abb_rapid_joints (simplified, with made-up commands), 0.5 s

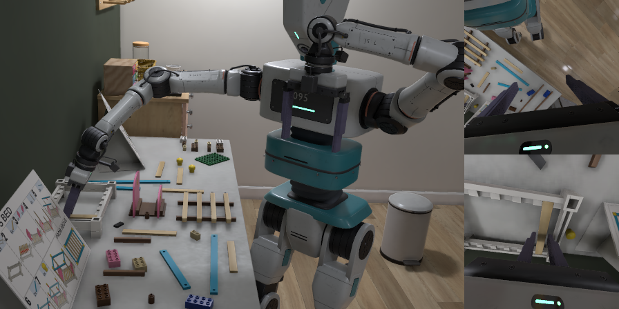R joints 88 57 -118 67 -99 51 -113, 563 -540 56, 24 -24 -94, 74 68 2, 31. L joints 135 40 -98 111 129 -97 71, 340 151 418, 0 0 -100, 0 100 0, 128. Torso joints 388. Base. Camera 1367 714 772, -75 -58 -33, -63 78 6
T_ROB_R: MoveAbsJ [87.9,57.2,-118.4,67.2,-99.1,51.1,-113.3], v10, fine, tool0;
T_ROB_R: g_MoveTo 30.6;
T_ROB_L: MoveAbsJ [134.5,40.2,-98.3,111.3,129.0,-97.3,71.1], v10, fine, tool0;
T_ROB_L: g_MoveTo 128.0;
Set_torso [388.4];
Set_base [0.0,0.0,0.0];

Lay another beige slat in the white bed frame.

T_ROB_R: MoveAbsJ [93.1,60.1,-119.8,74.7,-101.4,55.2,-109.8], v80, fine, tool0;
T_ROB_R: g_MoveTo 41.6;
T_ROB_L: MoveAbsJ [134.4,40.3,-98.4,111.5,128.9,-97.2,71.2], v10, fine, tool0;
Set_torso [389.6];
Set_base [-0.1,0.0,0.0];
